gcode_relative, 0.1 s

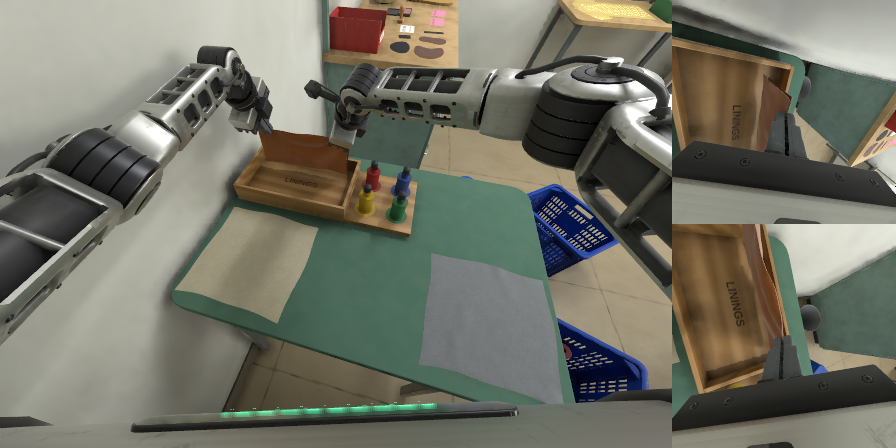R 651 -22 159, 53 19 -83, 84 -27 47, 2. L 708 157 156, 44 -14 -88, 84 -27 47, 2. Base. Head -2 54. Camera 113 -3 542, 59 -2 -81, -3 -100 0

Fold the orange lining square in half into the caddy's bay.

T1 G91 G1 X0.9 Y0.2 Z-2.2 A0.0 B0.0 C0.0 S0.0
T2 G91 G1 X0.9 Y-1.1 Z-2.5 A0.0 B0.0 C0.0 S0.9
